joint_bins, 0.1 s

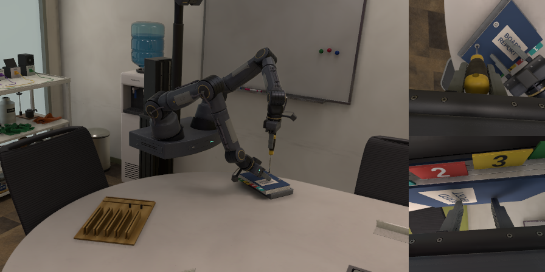R joints -7 67 -9 94 92 38 24, 528 30 63, 24 77 -58, -95 30 0, 46. L joints 3 46 28 89 -45 64 -117, 508 97 197, 0 0 -100, 32 -95 0, 31. Torso joints 542. Base. Camera 1500 -1588 836, -61 73 -30, 76 65 5

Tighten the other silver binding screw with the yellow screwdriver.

128 128 128 128 128 128 128 107 133 130 135 128 124 130 94 0 128 128 128 128
